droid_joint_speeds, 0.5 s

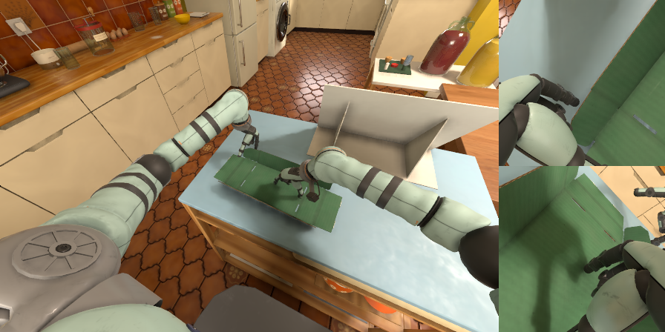R joints 75 20 -72 74 92 -55 1, 497 105 11, 0 -1 -100, 21 98 -1, 56, tips 13 -6 103, 13 88 104, 5 37 62. L joints 51 44 -24 79 87 -110 47, 569 284 56, -37 8 -93, -90 20 38, 60, tips 13 10 103, 13 -89 104, 5 -37 62. Torso joints 223. Base. Camera 143 36 543, 56 33 -76, 44 -90 -7

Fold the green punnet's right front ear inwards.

[0.00, 0.00, 0.00, 0.00, 0.00, 0.00, 0.00, 0.50, 0.000, 0.000, 0.000, 0.000, 0.000, 0.000, 0.000, 0.000, 0.000, -0.24, 0.16, 0.00, 0.61, 0.17, -0.17, 0.44, 0.26, 0.000, 0.000, 0.000, 0.000, 0.000, 0.000, 0.000, 0.000, 0.000, 0.000, 0.000, 0.000, 0.000]
